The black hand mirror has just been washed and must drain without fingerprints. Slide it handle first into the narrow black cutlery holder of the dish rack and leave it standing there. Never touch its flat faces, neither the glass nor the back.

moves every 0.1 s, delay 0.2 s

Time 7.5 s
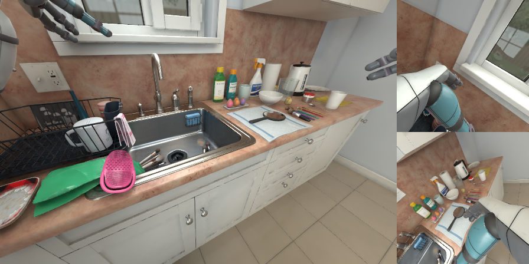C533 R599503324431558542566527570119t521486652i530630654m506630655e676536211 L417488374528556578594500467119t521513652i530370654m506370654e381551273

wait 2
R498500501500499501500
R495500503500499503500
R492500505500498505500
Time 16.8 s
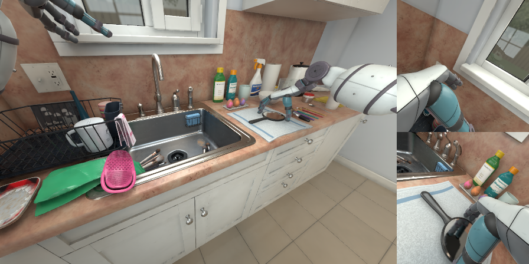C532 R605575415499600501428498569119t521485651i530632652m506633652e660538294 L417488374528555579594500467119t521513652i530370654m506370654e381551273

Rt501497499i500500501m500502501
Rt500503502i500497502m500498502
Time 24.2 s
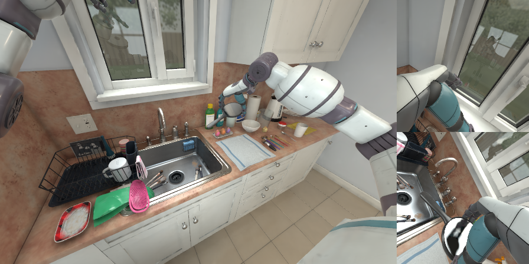C533 R542563410522592533420497561107t520495653i531622654m506624655e637559323 L427457418530566569593498462119t521514652i530370654m506370654e414507298

R448491475507497494500 L511480499e515473494
R446491475507497494500 L504490498e506489497
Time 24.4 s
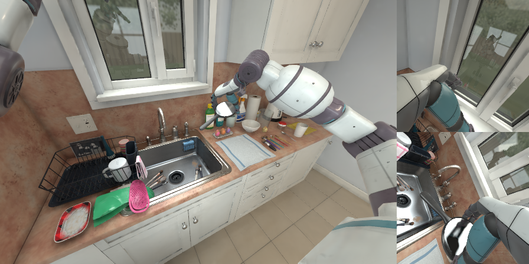C533 R532562405525589538419498559107t520495653i531622654m506624655e631561329 L432450419529567568593499462119t521514652i530370654m506370654e420497297

R446493475507497494500 Le500497499
R445495477507497494500 L498501501
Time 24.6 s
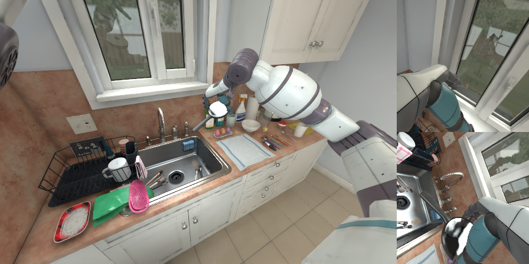C533 R521560401528586543418498557107t520495653i531622654m506624655e622563335 L434447419528568568593499463119t521514652i530370654m506370654e421495296

R446494479508497494500
R446495480508497494500
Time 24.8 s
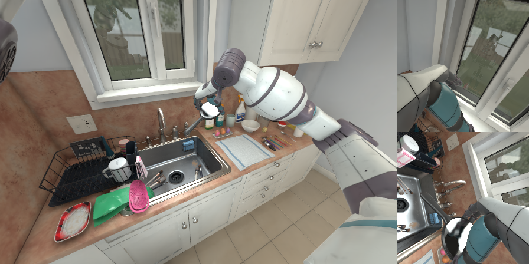C533 R511559396531582548417499556107t520495653i531622654m506624655e613565341 L434447419528568568593499463119t521514652i530370654m506370654e421495297

R447496480508497494500
R445498481508497494500e444497522
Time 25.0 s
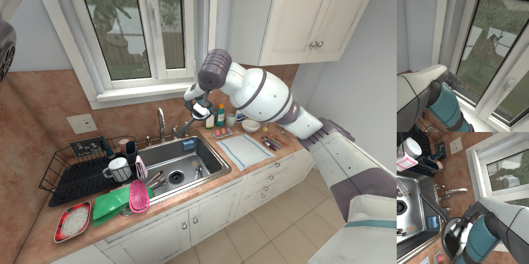C533 R500557392533578553416499554107t520495653i531622654m506624655e602565346 L434447419528568568593499463119t521514652i530370654m506370654e421495296

R444499483508497494500e443495519
R444501486508497494500e442495515
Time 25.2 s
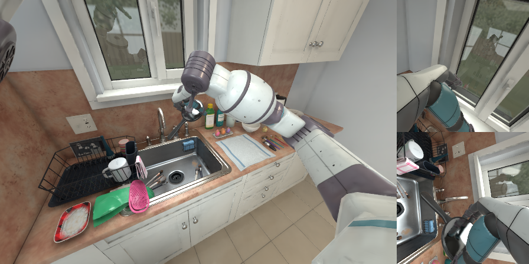C533 R489557388535574558415500552107t520495653i531622654m506624655e590565351 L434447419528568568593500463119t521514652i530370654m506370654e421495296

R444502489508497494500e442495512
R444504491509497493500e444494509
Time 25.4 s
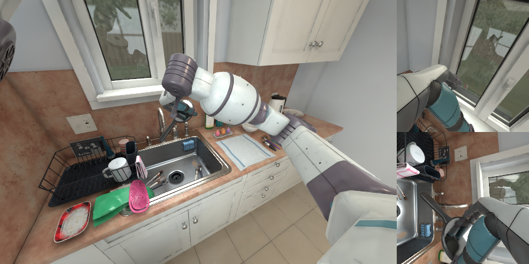C533 R478556385538569562414501551107t520495653i531622654m506624655e579564355 L434447419528568568593499463119t521514652i530370654m506370654e421494296

R444505494509496493500e445495506
R444506499510496493500e448494504
